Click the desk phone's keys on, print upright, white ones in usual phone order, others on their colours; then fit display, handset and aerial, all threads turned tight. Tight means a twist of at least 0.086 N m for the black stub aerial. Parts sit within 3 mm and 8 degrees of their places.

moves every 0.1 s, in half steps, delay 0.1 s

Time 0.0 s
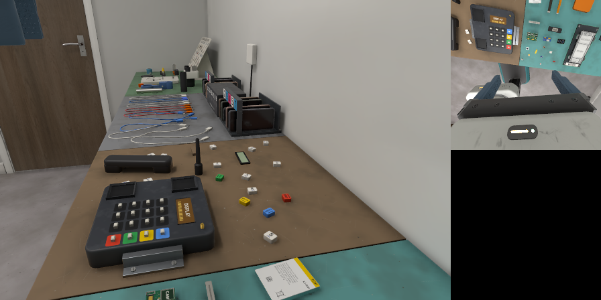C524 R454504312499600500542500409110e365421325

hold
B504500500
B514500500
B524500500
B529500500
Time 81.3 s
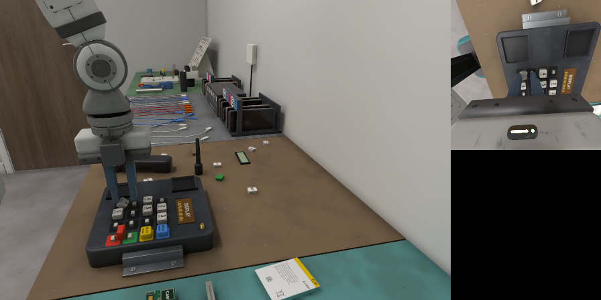C524 R451573359500600500598500520019e413431346

R504534501
R508536503
R508526503
R496504499500500500500
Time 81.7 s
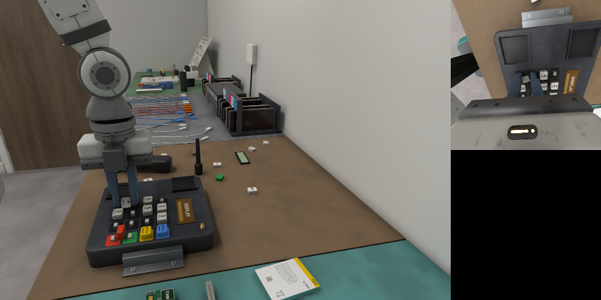C524 R452576359500600500598500520019e416432346

R496502499
hold
hold
hold
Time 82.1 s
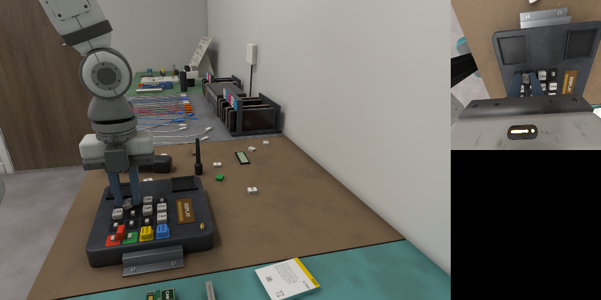C524 R452576359500600500598500520019e416432346

R496498499
R496494499
R498494499
hold
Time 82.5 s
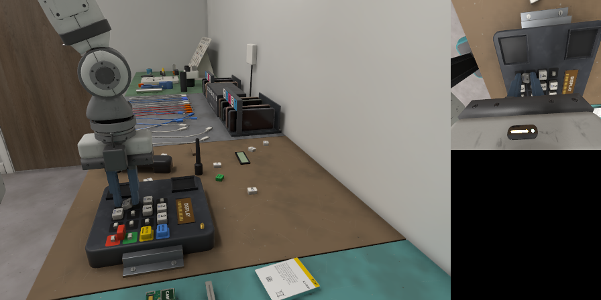C524 R451575359500600500598500520019e415432346

hold
R498502499
R499504497
R499502497502500501500
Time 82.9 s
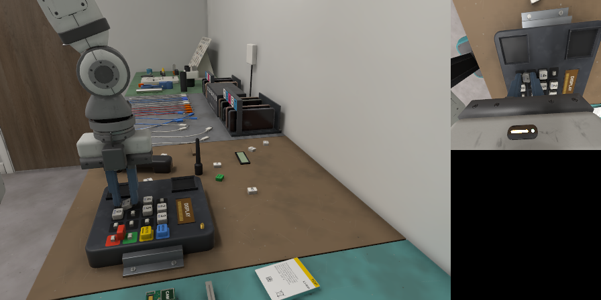C524 R451575358500600500598500520019e415432346

hold
hold
hold
hold
R503500499
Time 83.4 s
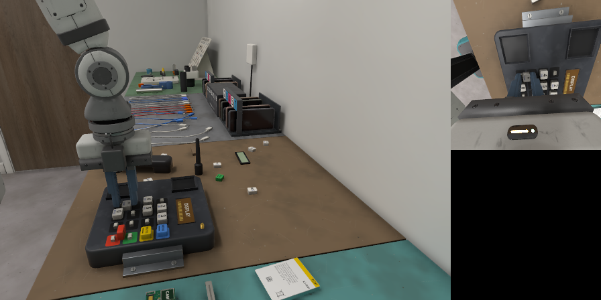C524 R451575358499600500598501520019e415432346

R503500497501500498493
hold
R500500500500500500500
R500500500499500502495
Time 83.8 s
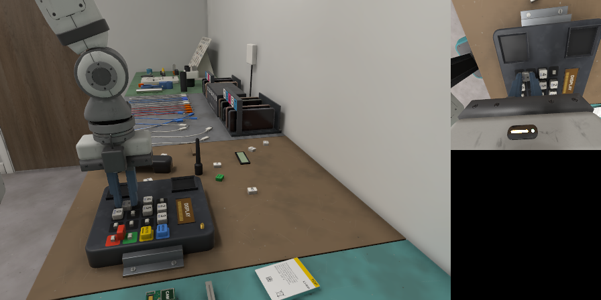C524 R451575358500600501598500520015e415432346

hold
hold
hold
R500490500
R498482499
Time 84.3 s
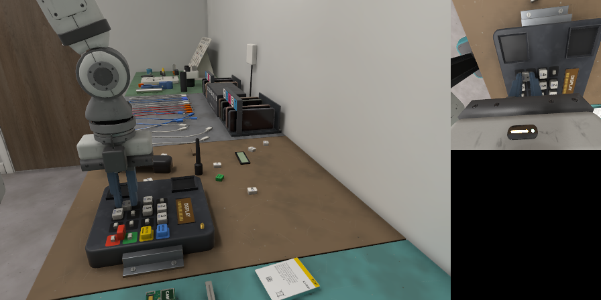C524 R451575358499600500598501520015e415431345

R491480501
R485486501
R485492501
R487500502
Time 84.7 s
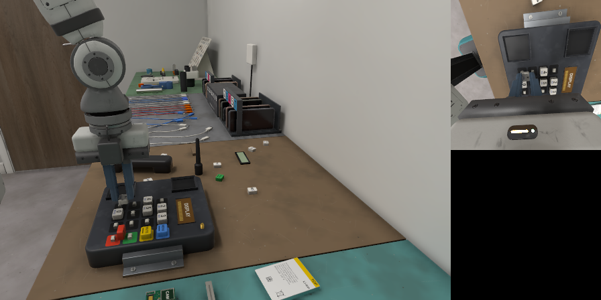C524 R450572358500600500598500520015e411430345

R493502502
hold
hold
R500504500
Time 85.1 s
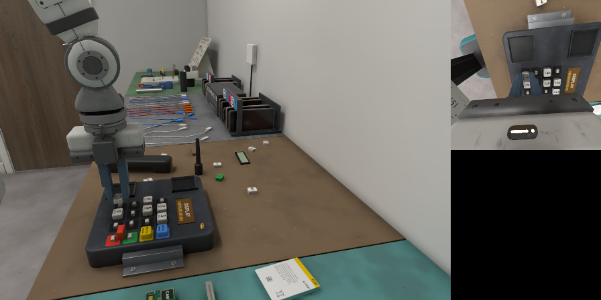C524 R448572358499600500598501520015e410429345

R500510500
R498512499
R498510499
R500510500
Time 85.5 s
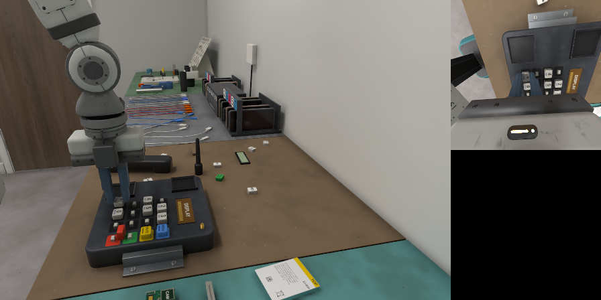C524 R448574358499600500598501520015e413430345

R500510500
R500508500
hold
hold
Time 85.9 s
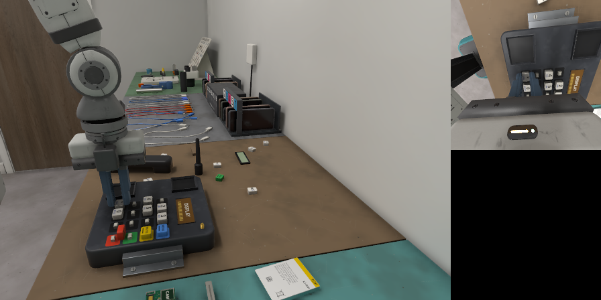C524 R448575358500600500598500520015e414431346

R500502500500500500510
R500502500500500500504
hold
hold
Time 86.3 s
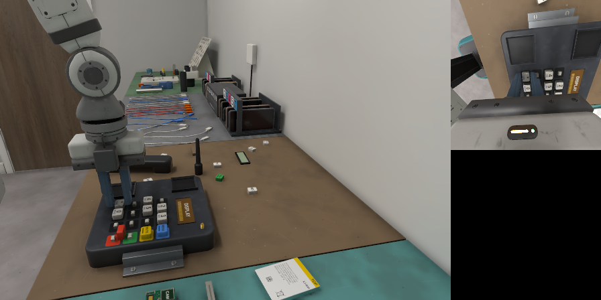C524 R448575358500600500598500520024e414431346

R500494500
R498486499
R506484500
R520492503
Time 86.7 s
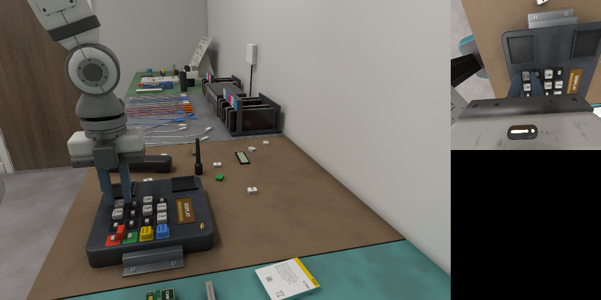C524 R448573358500600500598500520019e412430345

R524502504
R514510503
R504518501
R500526500
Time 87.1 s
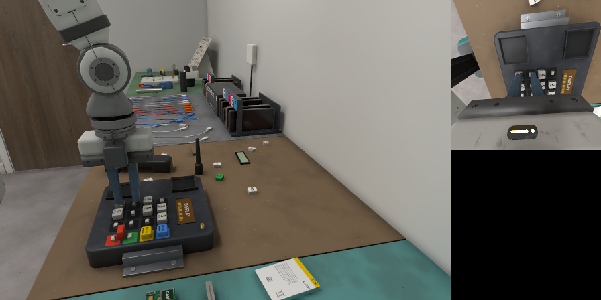C524 R451575359499600500598500520019e415432346

R498528499
R498530499
R498522499
R498508499
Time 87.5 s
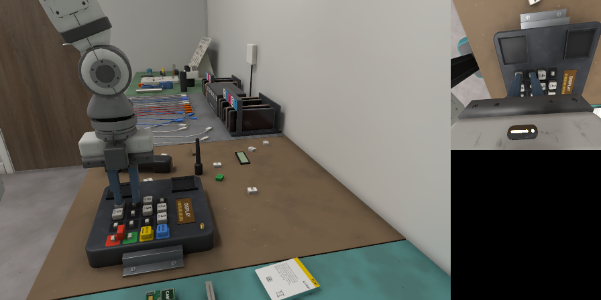C524 R451575359499600500598501520019e416432346

R498500499
hold
hold
R500500500
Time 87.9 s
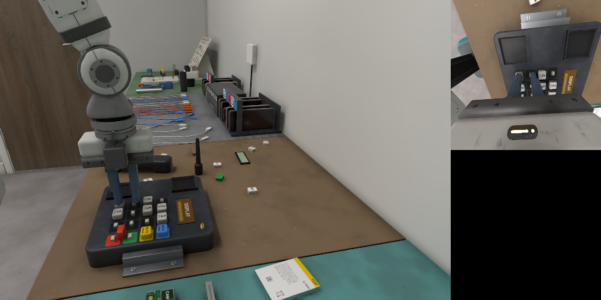C524 R451575359499600500598500520019e415432346

hold
R501494498
R501482498
R501472492500516500513
R502468482500546500500
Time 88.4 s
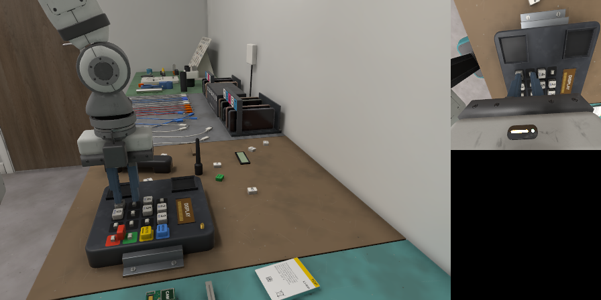C524 R451573359500600500598500520019e413431345

R506474466500576500500
R510482450500598500500
R511490440500608500500
R512498438500610500500
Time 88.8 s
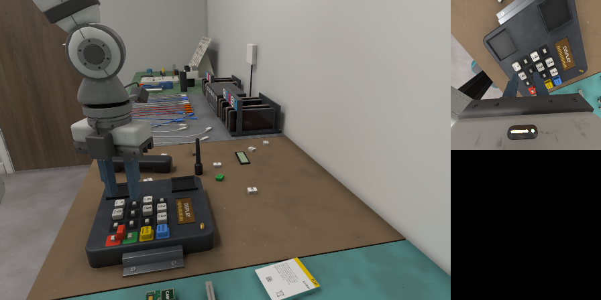C524 R453567350500600501591500459032e408428339

R510504444500608500500
R507510456500608500500
R504512472499592502500
R501512485499562502500
